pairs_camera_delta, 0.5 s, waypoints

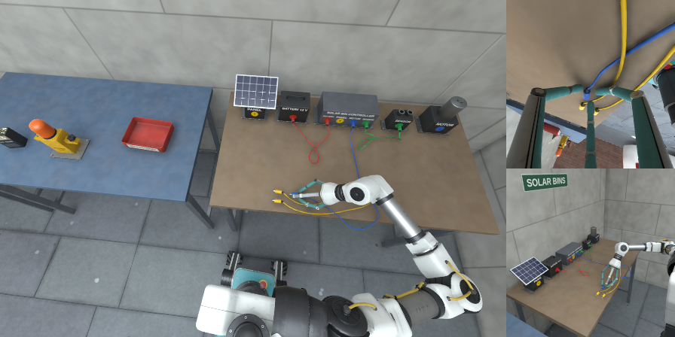R 199 118 975, -54 16 82, -36 85 -40, 30, tips 0 -24 199, 11 11 196, -21 12 200. Base. Camera 948, -1 -42 -91

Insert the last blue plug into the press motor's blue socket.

position x=-1 y=+3 z=+7 grip=-22 thumb thumb_x=+0 thumb_y=+14 thumb_z=+0 index index_x=-2 index_y=-5 index_z=+4 middle middle_x=+12 middle_y=-7 middle_z=+0 | base forward=+0 left=+0 turn_left=+0.0
